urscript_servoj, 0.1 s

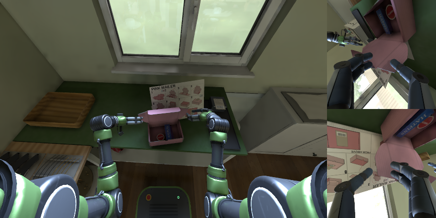R joints 9 -4 118 11 -55 -121, 586 -186 190, 54 62 -57, -70 71 11, 40, tips 0 -29 146, 12 28 147, -12 28 147. L joints 13 -3 122 22 -86 -102, 526 157 205, 36 -81 -46, 48 59 -65, 39, tips 0 28 145, 12 -28 146, -12 -28 147. Torso joints 616. Base. Head 0 52. Camera 108 0 855, 61 0 -79, 0 -100 0
servoj([0.1578, -0.0747, 2.0635, 0.1879, -0.9613, -2.1042]) # right
rq_move(175) # right
set_thumb([0.000, -0.029, 0.146]) # right
set_index([0.012, 0.028, 0.147]) # right
set_middle([-0.012, 0.028, 0.147]) # right
servoj([0.2247, -0.0466, 2.1246, 0.3770, -1.4924, -1.7818]) # left
rq_move(176) # left
set_thumb([0.000, 0.028, 0.145]) # left
set_index([0.012, -0.028, 0.146]) # left
set_middle([-0.012, -0.028, 0.147]) # left
set_torso([0.616])
set_base([0.000, 0.000, 0.0000])
set_head([0.0009, 0.9090])

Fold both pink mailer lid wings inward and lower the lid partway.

servoj([0.1848, -0.0229, 2.0170, 0.3329, -0.9328, -2.3989]) # right
rq_move(176) # right
servoj([0.2156, -0.0837, 2.1692, 0.3040, -1.3721, -1.9340]) # left
rq_move(175) # left
set_index([0.012, -0.028, 0.147]) # left
set_middle([-0.012, -0.027, 0.146]) # left
set_base([0.000, 0.000, -0.0001])
